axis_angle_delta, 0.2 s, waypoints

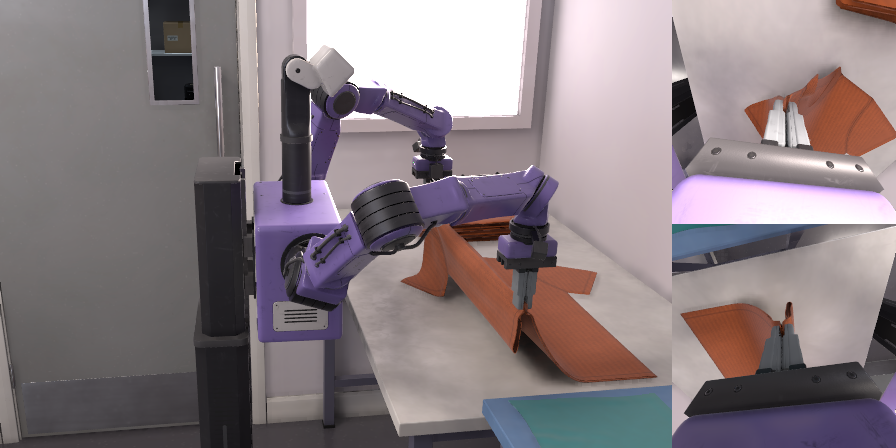R 447 -282 172, 0 0 -100, -100 -4 0, 6. L 420 345 172, 0 1 -100, 100 4 0, 7. Base. Camera -44 -1521 744, 11 94 -31, 99 -11 1

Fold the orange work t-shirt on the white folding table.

right position: 0.0 0.0 0.1; rotation: -0.86 0.45 0.23 0.1; gripper: 0.7
left position: 0.0 0.1 0.1; rotation: 0.66 0.58 0.47 0.1; gripper: 0.8
base: 0.0 0.0 0.0
